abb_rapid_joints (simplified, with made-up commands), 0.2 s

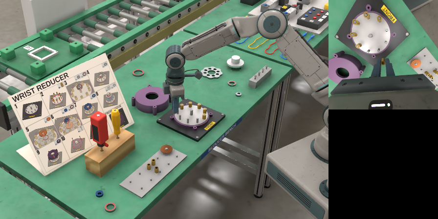R joints -18 47 34 81 -28 61 -13, 524 375 95, 0 0 -100, -94 34 0, 13. Torso joints 532. Base. Camera -707 1140 1152, 70 -41 -59, -51 -86 0
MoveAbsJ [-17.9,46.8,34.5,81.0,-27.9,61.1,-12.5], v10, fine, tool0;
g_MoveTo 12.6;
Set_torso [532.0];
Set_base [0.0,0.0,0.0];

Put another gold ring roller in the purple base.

MoveAbsJ [-14.1,48.5,34.6,79.1,-29.0,61.5,-16.4], v300, fine, tool0;
g_MoveTo 0.0;
